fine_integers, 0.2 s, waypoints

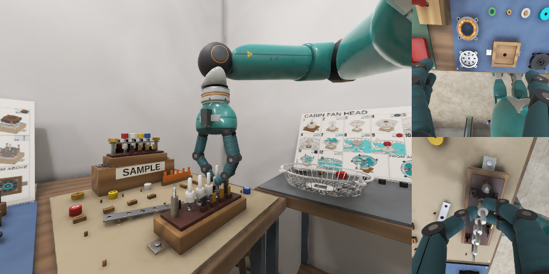R 367 -308 74, -1 1 -100, -98 -22 1, 5, tips 0 -11 145, 12 11 146, -12 12 146. L 424 285 272, 0 0 -100, 0 -100 0, 126, tips 0 75 145, 12 -74 147, -12 -74 147. Base. Head -46 1. Camera 160 -65 162, 70 -72 -2, -72 -70 0
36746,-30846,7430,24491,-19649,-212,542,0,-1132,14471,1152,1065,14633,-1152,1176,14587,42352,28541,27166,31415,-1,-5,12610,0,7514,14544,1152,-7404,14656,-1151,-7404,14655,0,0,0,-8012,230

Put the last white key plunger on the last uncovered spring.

36746,-30846,7130,24584,-19536,-214,0,0,-730,14370,1152,769,14531,-1151,778,14487,42348,28538,27170,31416,-3,-4,12610,0,7515,14544,1151,-7404,14656,-1151,-7404,14655,4,-16,-2,-7988,248
